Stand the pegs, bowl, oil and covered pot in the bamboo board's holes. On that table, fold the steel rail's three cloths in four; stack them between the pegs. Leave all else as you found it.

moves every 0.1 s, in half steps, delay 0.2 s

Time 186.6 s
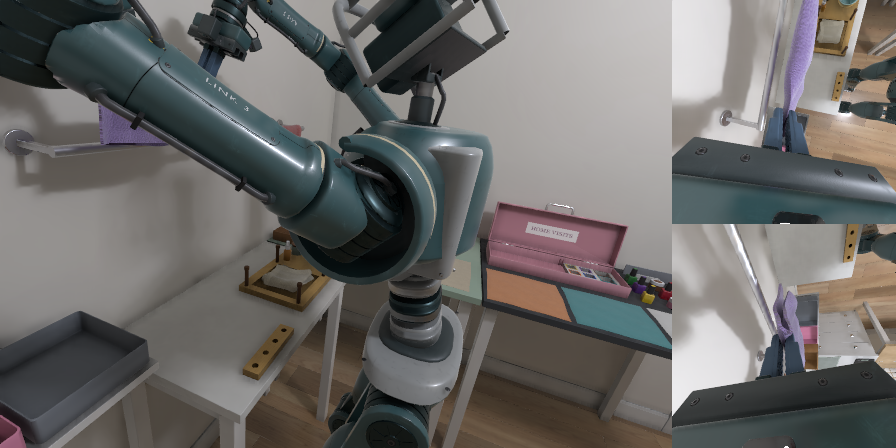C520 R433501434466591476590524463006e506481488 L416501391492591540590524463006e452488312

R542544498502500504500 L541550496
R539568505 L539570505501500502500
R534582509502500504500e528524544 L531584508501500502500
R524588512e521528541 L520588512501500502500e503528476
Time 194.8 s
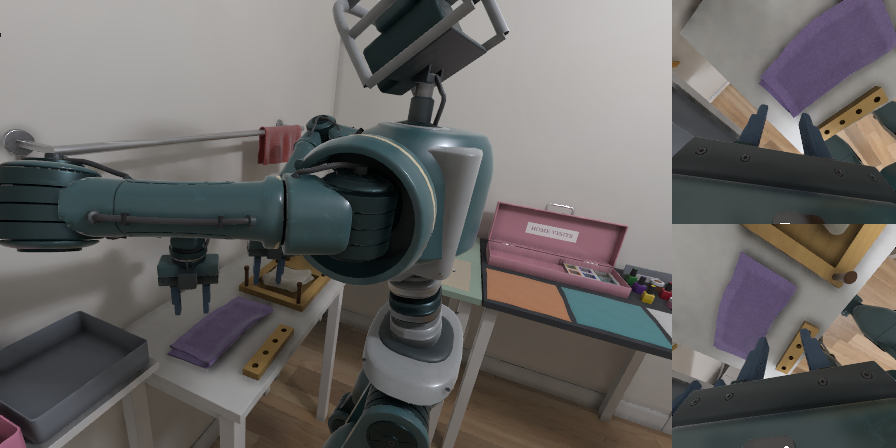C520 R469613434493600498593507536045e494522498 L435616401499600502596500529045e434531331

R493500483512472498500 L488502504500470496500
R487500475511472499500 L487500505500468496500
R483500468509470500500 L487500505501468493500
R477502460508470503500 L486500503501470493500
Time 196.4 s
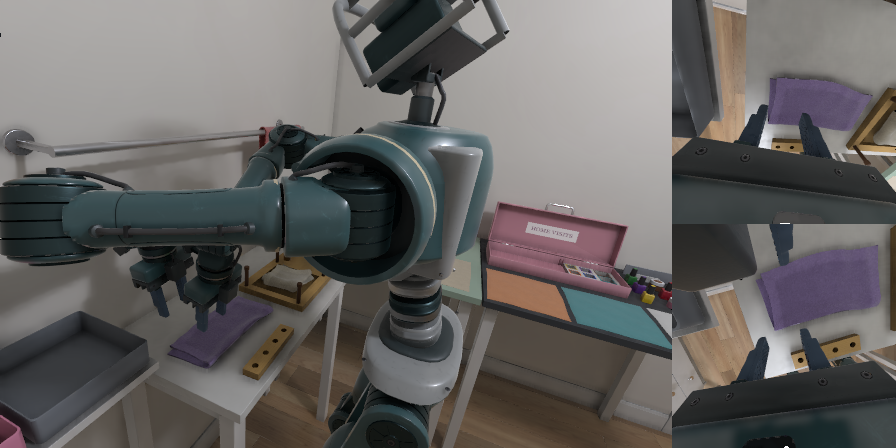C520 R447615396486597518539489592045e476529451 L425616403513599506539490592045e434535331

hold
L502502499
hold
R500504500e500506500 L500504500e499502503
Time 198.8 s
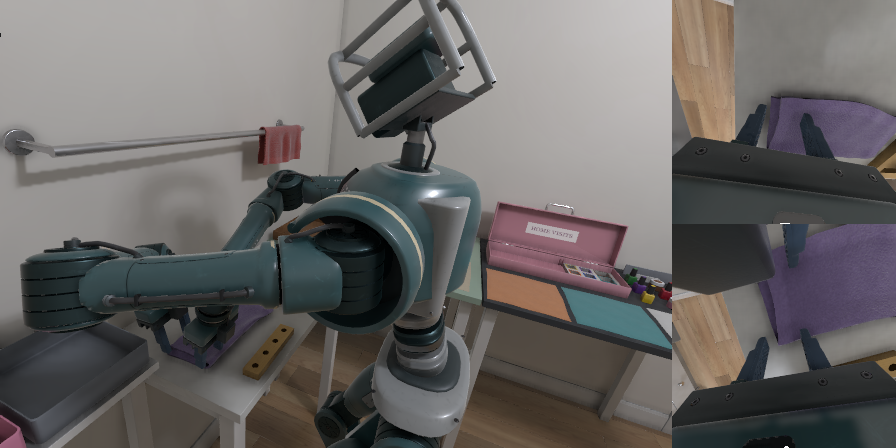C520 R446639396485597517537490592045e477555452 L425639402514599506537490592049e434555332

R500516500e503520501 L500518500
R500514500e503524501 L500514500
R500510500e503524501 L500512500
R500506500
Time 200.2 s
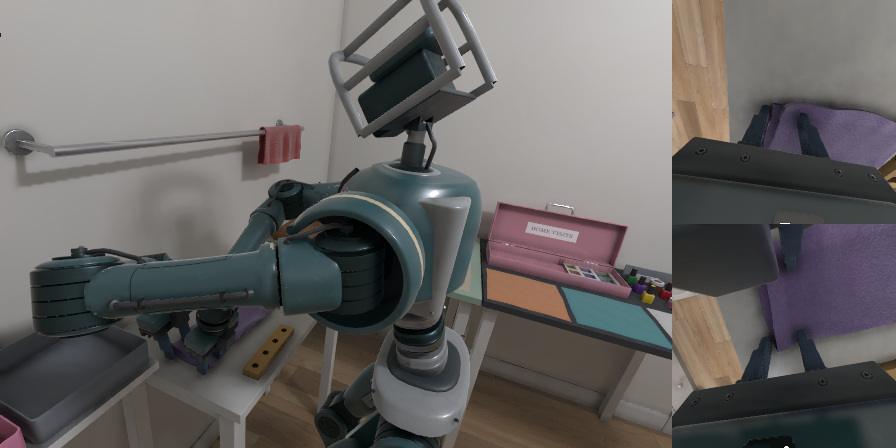C520 R446644396484597516537490592036e477561452 L426645403514599505537490592040e434558334

R503504510502500499495 L503504505500500500495
R502504508 L504504507
R502504508502500499495 L503506505500500500495
R502504508 L503506505
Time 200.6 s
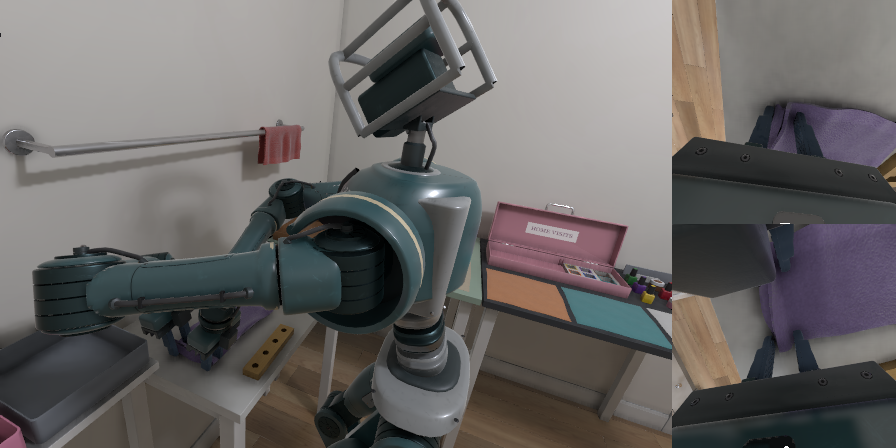C520 R446644397484597517537490592027e477561454 L426645404514599506537489592030e434558335

R502504508502500499495 L502506504497500499495
R502504508 L504506507
R503504505500500500495 L503506505498500501495
R503504505 L503506505500500500500
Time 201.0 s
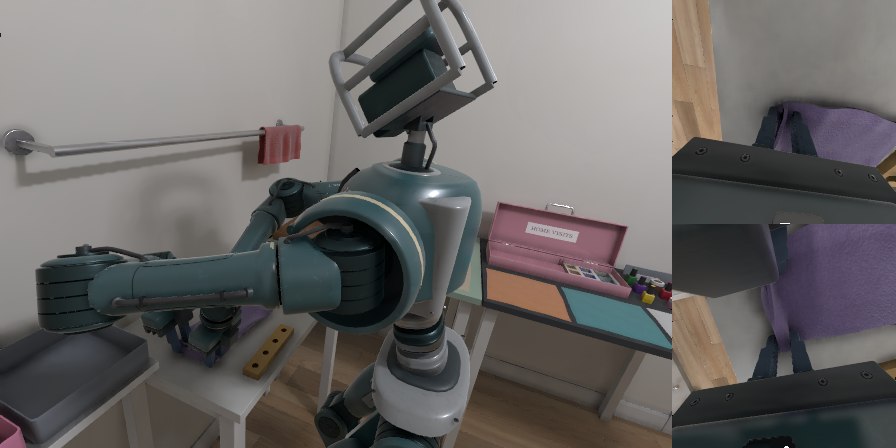C520 R447644399484597518537489592018e477561454 L427645405514599506537489592020e434558336

R502504504499500498495 L501506502500500500495
hold
L501506502500500500496
hold
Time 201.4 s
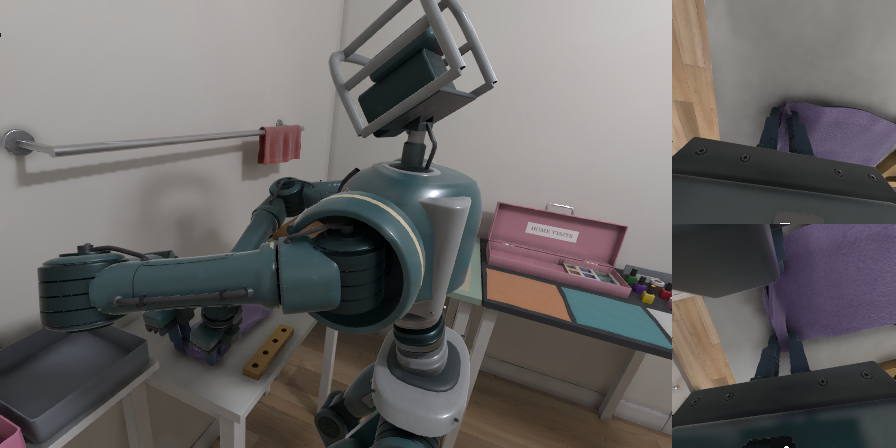C520 R447644399484597518537489592014e478560455 L427644406514599506537489592014e434558336

R501504502500500500496 L500508500499500498496
R501504502500500500505 L500506500
R502500504 L501502502
R503492505 L502494504
R506484506 L501486506498500501497
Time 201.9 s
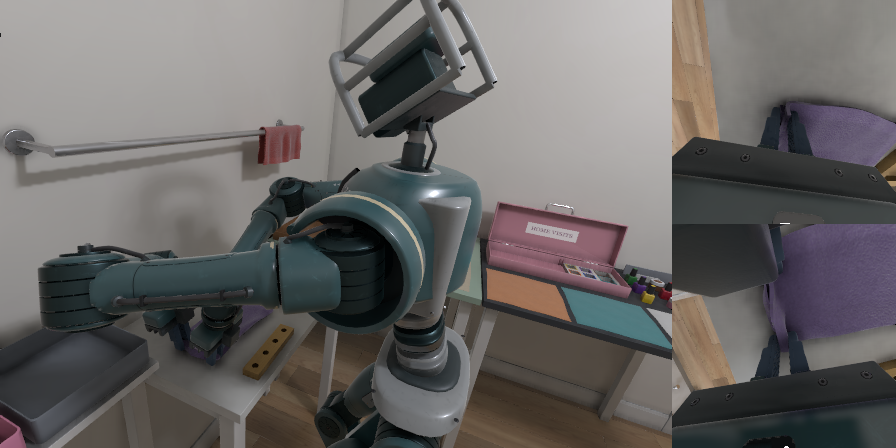C520 R447644399484597517537489592013e478560455 L427644406514599506537489592012e434559336

R505476509 L501480511498500501497
R507474512497502499500 L503474514
R508472516 L506472515498502501500
R510470519496500502500 L508468519496502502500
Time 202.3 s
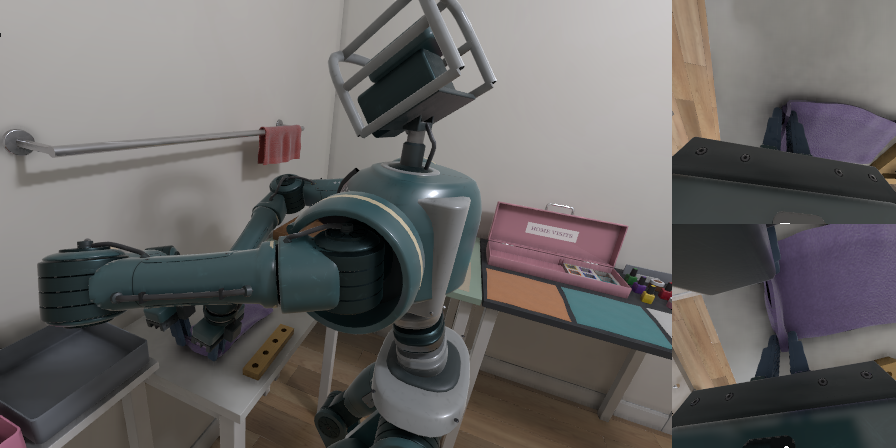C520 R448641401484597518537489592013e477558458 L427642407514599505537490592008e433557337

R509468522496500502500 L510468524496500502497
R511470526496500502500 L510468528496500502505
R513474529496500500500 L511472530495500503505
R511478530494500501500 L511476530495500503500
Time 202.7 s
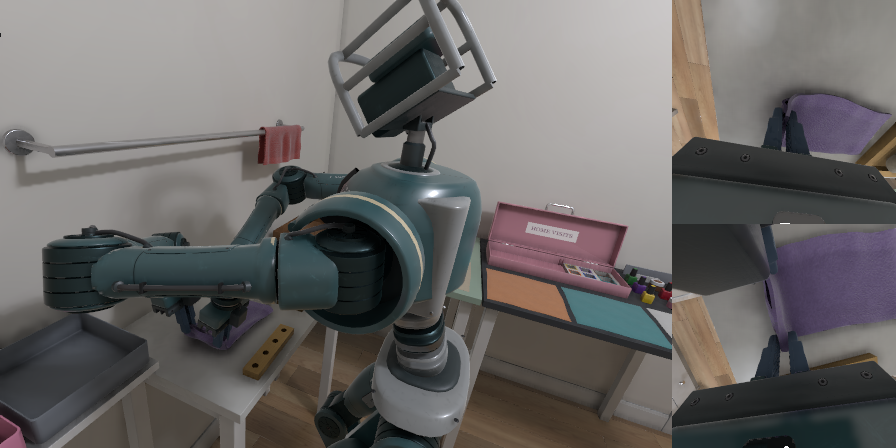C520 R450634405483597515538492592013e478554464 L429635411513599503537492592007e433554340

R511480530494500501500 L512480532495500503500
R514482531495500503500 L512482532495500503500
R515484533495500503500 L515484533494500501500e503484544
R513488534 L516486535494500501500
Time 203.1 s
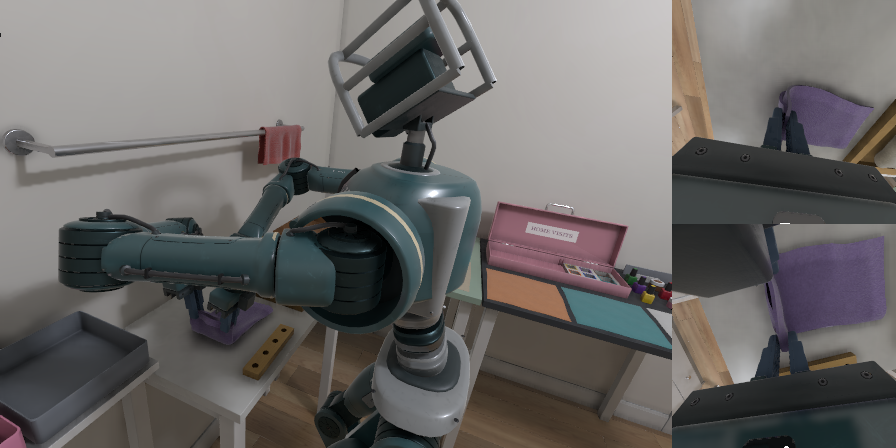C520 R452629411483598511538496593013e480550473 L431630418511599499538496593008e433551347

R513490534496500500500 L513488534495500503500
R512492527496500502500 L510492528
R508496519496500502500 L509496520498500501500
R505498509
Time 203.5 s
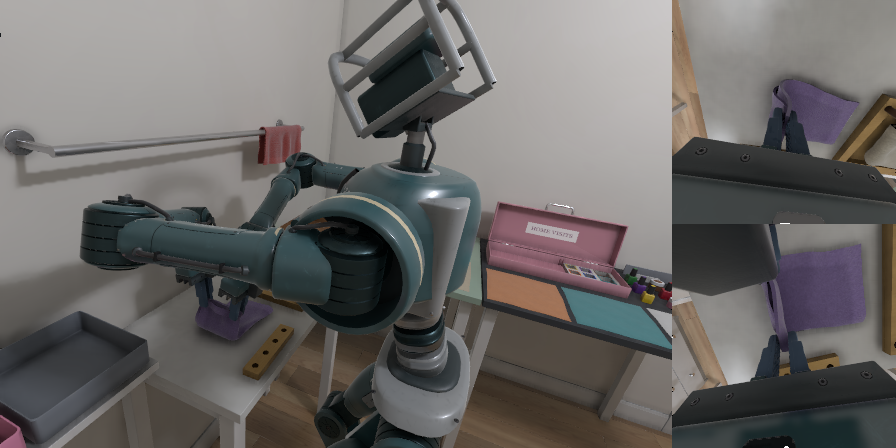C520 R455626418481598508538500593013e484548483 L434627425510599495538501593008e434549356

R502500504
hold
hold
R504502507498500501500 L505502509498500501500
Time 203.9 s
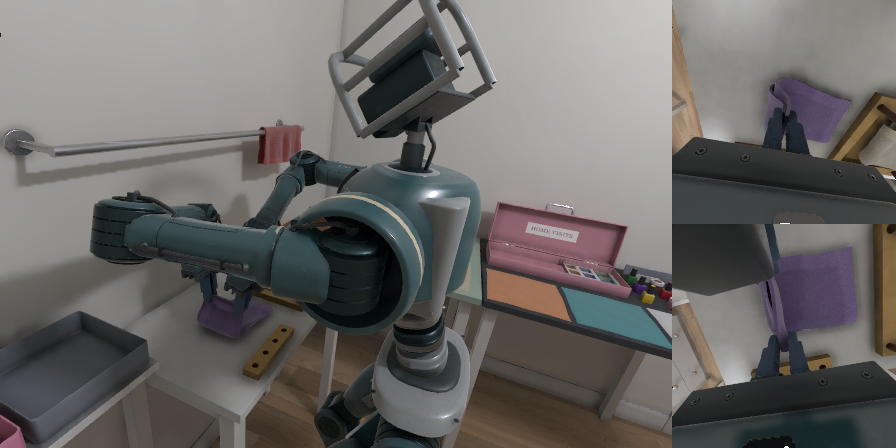C520 R456626421480598506538502593013e485547486 L435626428509599494537502593008e434549359

R507504517 L508504519496500502500
R510506527494500501500 L510506528495500503500
R511508533492500502500 L511508533493500504500
R512512536493500504500 L512510535493500504500
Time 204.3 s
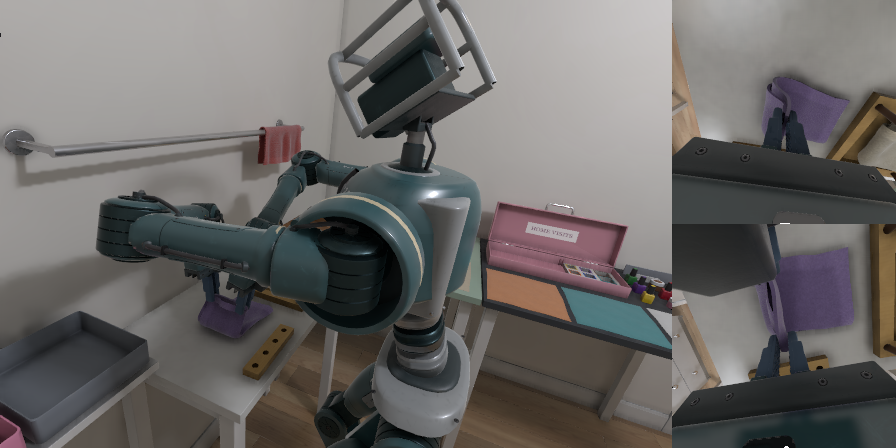C520 R457626423480598505538503593013e486547488 L436627430509599493538503593008e435549361

R513512534495500503500 L513510534493500504500
R511514530495500503500 L511512530493500504500
R510514528494500501500 L510514528493500504500
R511518526494500501500 L510518527492500502500
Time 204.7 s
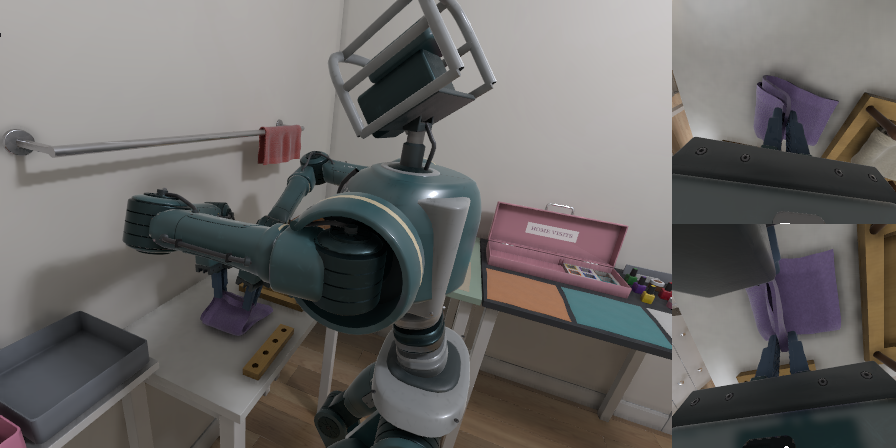C520 R459629430478597500538509592013e492549497 L439628437506599488537509592008e438550371

R510520524493500504500 L511522526495500503500
R509522522495500503500 L510524524495500503500
R509522522495500503500 L509522522495500503500
R509522520495500503500 L508522519495500503500
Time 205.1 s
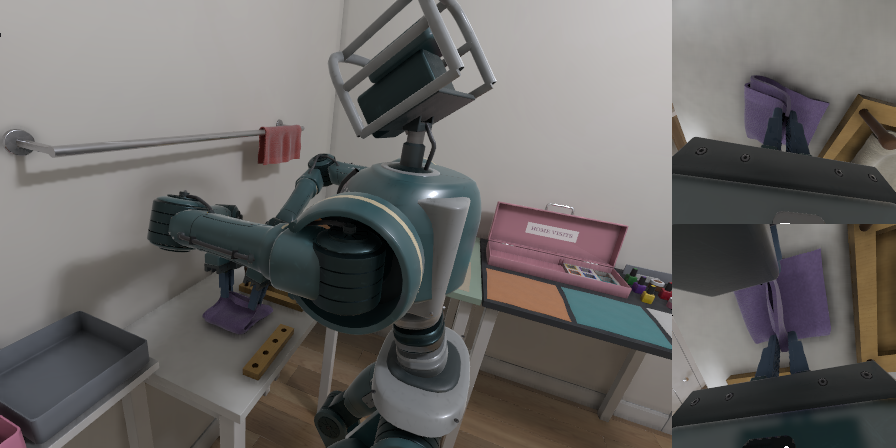C520 R462632435476597495537514592013e498551503 L441632443504598483537514592008e442553380

R508520519495500503500 L507520517495500503500
R506518515494500501500 L506518515494500501500
R505516513 L505516513495500503500
R503512510496500502500 L505514509496500502500
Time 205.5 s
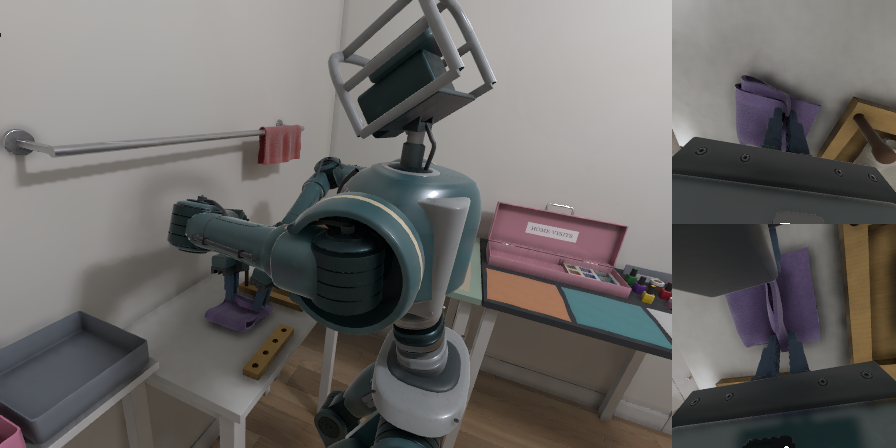C520 R463637440474596492537518591013e503554508 L443637447503598479537518591008e447557387

R503508505 L503510505
R501506502498500501505 L502506504498500501500
hold
L500500500
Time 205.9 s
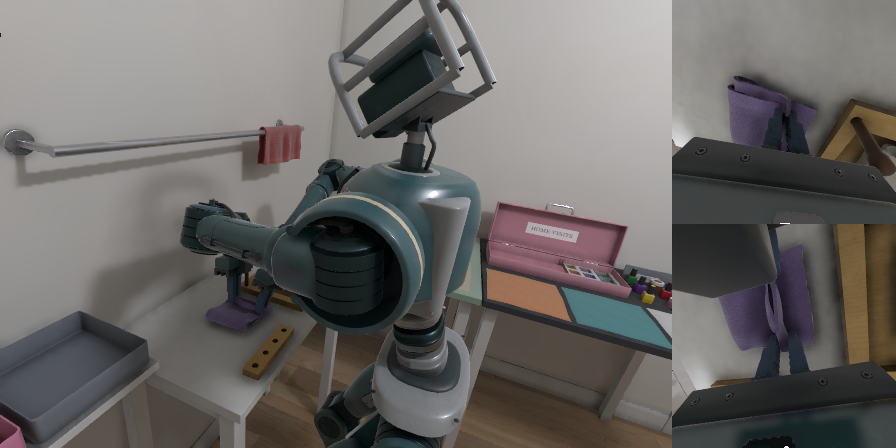C520 R464639441473596489537521591013e506555510 L443639448502597477537521591008e450559391

hold
hold
hold
R503500505502500499531 L502500504502500499537
R505498509504500498500 L505500509504500498500
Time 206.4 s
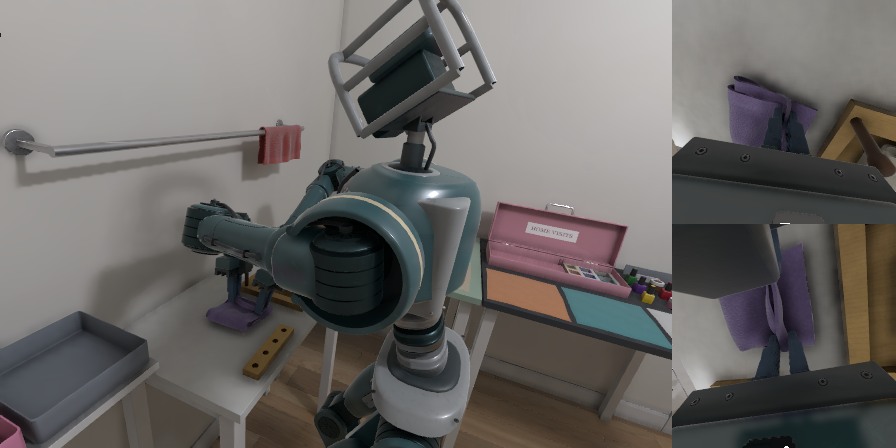C520 R464640441473596489537521591013e506556510 L443639449502597477537521591008e450559391

R508498511505500497500 L508498511505500497500
R509498513505500497500 L509498513505500497500
R508496511508500498500 L506496511508500498500
R505496509508500498500 L505494509508500498500
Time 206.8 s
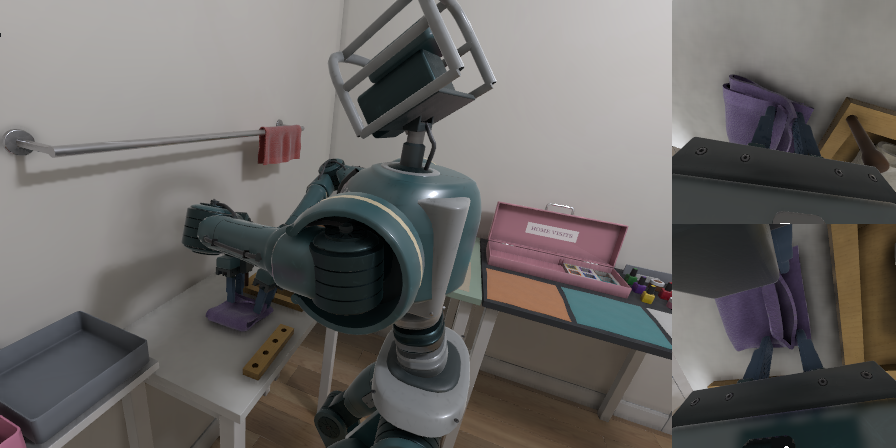C520 R465639443474596491537519591038e507555511 L444639450503598479537519591030e450560391

R503494505507500496500 L501490506507500496500
R502488504507500496500 L502484504507500496500
R500472500508500498500 L497470499507500496500
R497458495508500498500 L495456496508500498500
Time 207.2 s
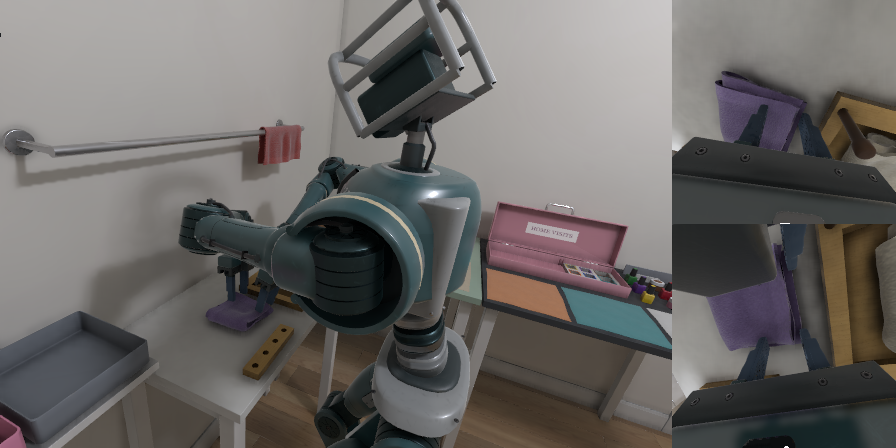C520 R466638445476597496537513592044e506554510 L445638452505599484537513592045e449559390

R496456493507500496500 L492456489506500499500
R495464491507500496500 L491466480505500497500
R493474486507500496500 L483476459505500497500
R488482481508500498500 L475484436505500497500
